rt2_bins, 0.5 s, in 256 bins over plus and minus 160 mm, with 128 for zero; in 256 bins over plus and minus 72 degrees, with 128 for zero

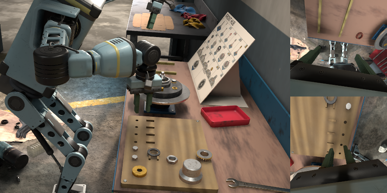R 387 -434 86, 0 0 -100, -94 -34 0, 31. L 419 226 209, -24 -28 -93, 5 -96 27, 110. Base. Camera 346 -1474 654, 4 89 -45, 100 -1 7

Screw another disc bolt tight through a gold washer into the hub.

0 120 71 113 128 128 165 182 128 128 128 128 128 128 0 128 128 128
